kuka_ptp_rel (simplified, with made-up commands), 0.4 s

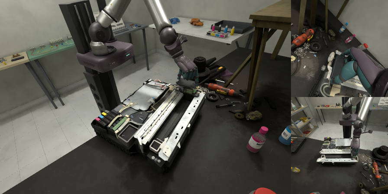R joints -56 49 -52 113 100 17 -61, 548 105 155, -1 0 -100, 99 -12 -1, 62, tips 15 -5 125, 15 99 126, 6 45 63, -11 43 56, -22 42 51. Torso joints 760. Base. Camera 804 -498 583, -53 57 -63, 78 61 -11

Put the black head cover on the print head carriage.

PTP_REL {A1 2.37, A2 2.21, A3 0.99, A4 -2.67, A5 0.62, A6 0.58, A7 -0.29}
GRIP(46.9)
